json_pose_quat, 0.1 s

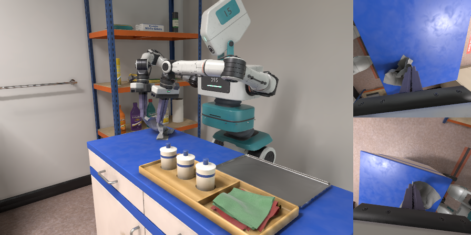R 453 -212 97, 9 11 -99, -98 -14 -11, 2. L 453 -58 99, 11 -21 -97, 99 1 11, 2. Base. Camera 1114 934 404, -59 -77 -24, -79 61 -1
{"right": {"position": [0.453, -0.212, 0.097], "rotation": [0.071, -0.756, 0.650, 0.000], "gripper": 0.002}, "left": {"position": [0.453, -0.058, 0.099], "rotation": [0.114, 0.704, 0.700, -0.036], "gripper": 0.002}, "base": [0.000, 0.000, 0.000]}

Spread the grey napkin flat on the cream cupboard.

{"right": {"position": [0.463, -0.208, 0.124], "rotation": [0.084, -0.723, 0.686, -0.016], "gripper": 0.004}, "left": {"position": [0.466, -0.045, 0.125], "rotation": [0.125, 0.711, 0.691, -0.022], "gripper": 0.000}}
